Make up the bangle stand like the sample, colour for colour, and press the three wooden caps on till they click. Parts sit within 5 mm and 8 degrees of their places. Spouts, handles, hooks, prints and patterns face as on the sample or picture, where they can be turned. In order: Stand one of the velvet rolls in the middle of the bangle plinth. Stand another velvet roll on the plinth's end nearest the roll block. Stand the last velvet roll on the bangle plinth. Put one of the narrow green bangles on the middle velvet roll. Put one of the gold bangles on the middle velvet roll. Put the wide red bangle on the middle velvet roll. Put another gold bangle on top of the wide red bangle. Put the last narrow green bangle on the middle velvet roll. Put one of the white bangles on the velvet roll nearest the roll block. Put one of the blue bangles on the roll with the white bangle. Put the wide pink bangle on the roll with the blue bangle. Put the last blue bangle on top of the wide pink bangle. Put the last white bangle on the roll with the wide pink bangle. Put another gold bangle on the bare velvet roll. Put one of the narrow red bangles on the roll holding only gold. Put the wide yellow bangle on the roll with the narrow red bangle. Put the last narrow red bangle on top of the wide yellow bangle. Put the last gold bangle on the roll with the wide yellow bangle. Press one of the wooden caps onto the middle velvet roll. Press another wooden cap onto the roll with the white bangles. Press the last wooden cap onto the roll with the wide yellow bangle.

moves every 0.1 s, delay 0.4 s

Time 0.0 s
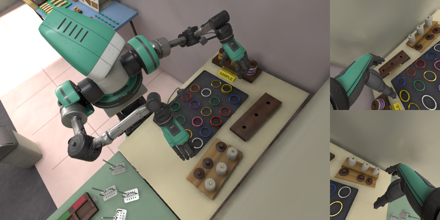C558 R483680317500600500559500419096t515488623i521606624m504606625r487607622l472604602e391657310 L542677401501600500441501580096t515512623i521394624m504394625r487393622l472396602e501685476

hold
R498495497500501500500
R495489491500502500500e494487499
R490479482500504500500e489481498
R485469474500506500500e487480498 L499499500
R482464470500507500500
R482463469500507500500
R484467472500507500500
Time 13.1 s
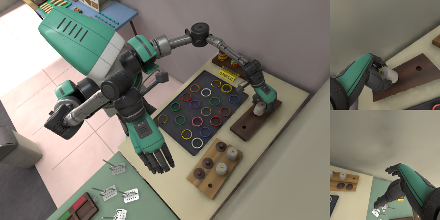C558 R472630295500600500544500410096t515488623i521606624m504606625r487607622l472604602e388626322 L575718369501600500430500571039t515480624i521426625m504427625r488434622l472432609e512670459

L499516501
L500518500
L501516500
hold
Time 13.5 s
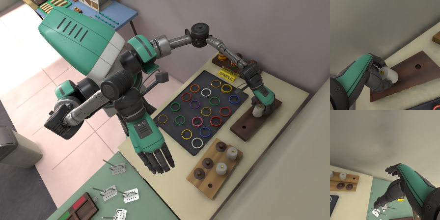C558 R472630296500600500544500410096t515488623i521606624m504606625r487607622l472604602e388626322 L575723370502600500430501571039t515480624i521427625m505427625r488434622l472432609e511671459

hold
L500505501
Lt502477495i499514497m500508498
L500503500t500492499i500505499m500503499
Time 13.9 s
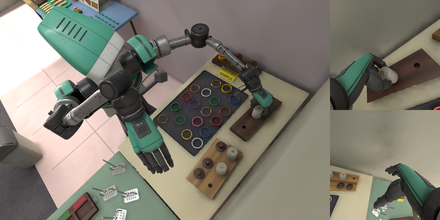C558 R471630296500600500544500410096t515488623i521606624m504606625r487607622l472604602e388626322 L575727370502600500430501571039t515481624i521427625m505427625r488434622l472432609e511672459

L500500500t500501500i500499500m500499500r500499500l500499500
Lt500501500i500499500r500498500l500498500
L500500500t500501500i500498500m500498500r500497500l500497500
Lt500501500i500498500m500498500r500497500l500497500
L500498500t500505500i500494500m500494500r500493500l500493500
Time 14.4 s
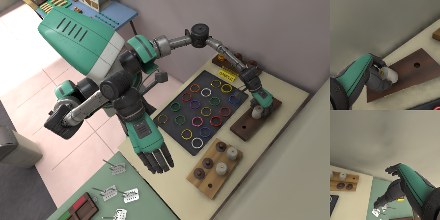C558 R471630295500600500544500410096t515488623i521606624m504606625r487607622l472604602e388626322 L575726370502600500430501571041t515482624i521426625m504427625r488434622l472432609e511672459

L500490500t500511499i500490500m500489500r500488500l500485500
L499481498t500512500i500488500m500487500r500482500l500482500
L492474491500501500500t500508500i500492500m500491500r500487500
L483472480t500503500r500491500e503493491
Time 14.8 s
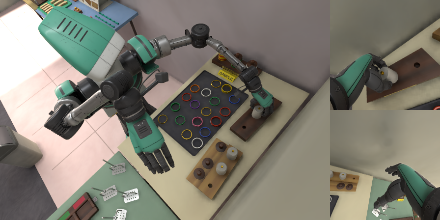C558 R472630295500600500544500410096t515488623i521606624m504606625r487607622l472604602e388626322 L575726370502600501430501571046t515485624i521423625m504424625r488430622l472427609e511672459

L475477469500502500500e504493486
L470485463500502500500
L467491460500503500500
L467492459500503500500
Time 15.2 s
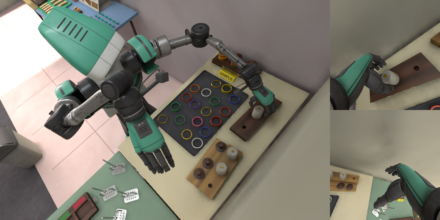C558 R472630296500600500544500410096t515488623i521606624m504606625r487607622l472604602e388626322 L572717366502600500430501572069t515495624i521412625m504411625r488413622l472409609e512670457

L467494459
L466494459500502501500
L466494459500503501500e501497468
L467495460500503500500e500496466
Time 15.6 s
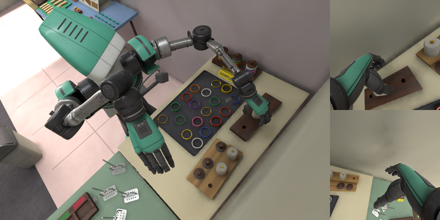C558 R472630295500600500544500410096t515488623i521606624m504606625r487607622l472604602e388626323 L559712349502600500433501574069t515495624i521412625m504411625r488411622l472409609e514669448

L468497462e498497467
L470501464500502500500e496500468
L476504470e496501474
L482509479500501500500
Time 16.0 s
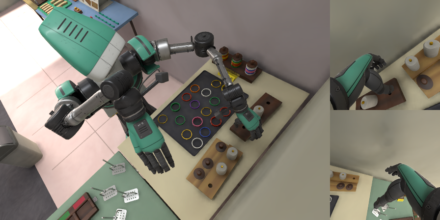C558 R472630295500600500544500410096t515488623i521606624m504606625r487607622l472604602e388626323 L546709332501600500435501576069t515495624i521412625m504411625r488411622l472409609e515669435

L490511489
L497508496
L500506500
L500502501
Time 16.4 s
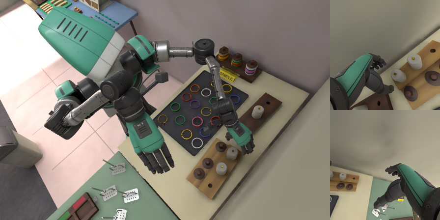C558 R471630295500600500544500410096t515488623i521606624m504606625r487607622l472604602e388627323 L535712319501600501437500578069t515495624i521412625m504411625r488411622l472409609e514669424

hold
hold
L500508500t500495500i500503500m500503500r500502500l500504500
L500516501t500493500i500505500m500505500r500505500l500506500
